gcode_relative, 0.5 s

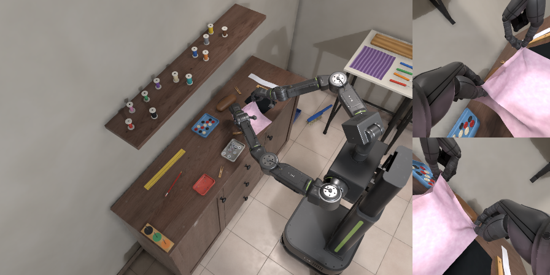R 708 -201 326, 39 4 -92, 92 9 39, 0, tips 14 37 102, 20 47 105, 5 45 103, -8 36 47, -18 35 42. L 748 -65 327, 31 -25 -92, -72 57 -40, 0, tips 11 -37 105, 22 -39 104, 5 -42 106, -8 -36 47, -18 -35 43. Base. Camera 69 959 1903, 38 -41 -83, -80 -60 -7

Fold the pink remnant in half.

T1 G91 G1 X-63.9 Y18.2 Z-33.8 A-1.5 B11.8 C0.0 S0.0
T2 G91 G1 X-65.1 Y18.9 Z-34.6 A7.3 B9.5 C0.7 S0.0
